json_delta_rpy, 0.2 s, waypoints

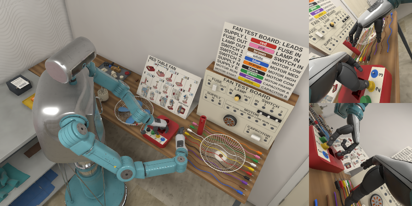R 593 -94 93, 40 59 -70, 1 76 65, 96, tips 15 -12 123, 21 106 124, 4 106 125. L 488 -10 70, 15 4 -99, -99 -3 -15, 20, tips 15 -23 124, 15 -71 126, 7 -44 74. Base. Camera 265 -932 1281, 13 69 -71, 99 -16 2

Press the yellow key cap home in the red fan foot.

{"right": {"position": {"x": 0.8, "y": 0.3, "z": -0.6}, "rotation": {"roll": 0.0, "pitch": 0.1, "yaw": 0.0}, "thumb": {"thumb_x": -0.1, "thumb_y": 0.1, "thumb_z": 0.0}, "index": {"index_x": 0.0, "index_y": -0.1, "index_z": 0.0}}, "left": {"position": {"x": 3.2, "y": 19.7, "z": 40.0}, "rotation": {"roll": 0.4, "pitch": -0.1, "yaw": 0.1}, "grip": 0.19, "thumb": {"thumb_x": 1.0, "thumb_y": -1.0, "thumb_z": 0.0}, "index": {"index_x": 0.0, "index_y": 1.0, "index_z": 0.0}, "middle": {"middle_x": 0.0, "middle_y": -0.1, "middle_z": 0.2}}, "base": {"forward": 0.1, "left": 0.9, "turn_left": 0.0}}
